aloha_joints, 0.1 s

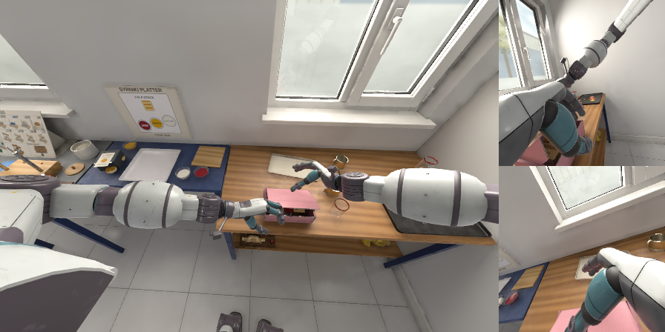R joints 92 56 -119 111 0 -16 150, 627 -109 193, 0 77 -64, 99 -11 -13, 119, tips 21 -14 152, 30 128 154, 5 130 155. L joints 58 57 -94 125 3 -1 70, 388 -24 183, -8 -64 -77, -54 68 -50, 50, tips 21 -23 154, 30 -93 154, 6 -93 155. Torso joints 555. Base. Head 11 48. Camera 124 15 803, 65 12 -75, 18 -98 0
[1.010, 1.003, -1.636, 2.176, 0.044, -0.018, 1.214, 0.42, 0.021, -0.023, 0.154, 0.030, -0.093, 0.154, 0.006, -0.093, 0.155, 1.598, 0.974, -2.085, 1.931, 0.007, -0.281, 2.621, 1.00, 0.021, -0.014, 0.152, 0.030, 0.128, 0.154, 0.005, 0.130, 0.155, 0.555, 0.000, 0.000, 0.000, 0.184, 0.844]

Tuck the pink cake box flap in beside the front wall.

[1.126, 0.912, -1.711, 2.158, 0.131, -0.071, 1.289, 0.42, 0.021, -0.023, 0.154, 0.030, -0.093, 0.154, 0.006, -0.092, 0.154, 1.645, 0.904, -2.129, 1.925, 0.287, -0.370, 2.542, 1.00, 0.021, -0.014, 0.152, 0.030, 0.130, 0.154, 0.005, 0.130, 0.155, 0.555, 0.000, 0.000, 0.000, 0.185, 0.844]
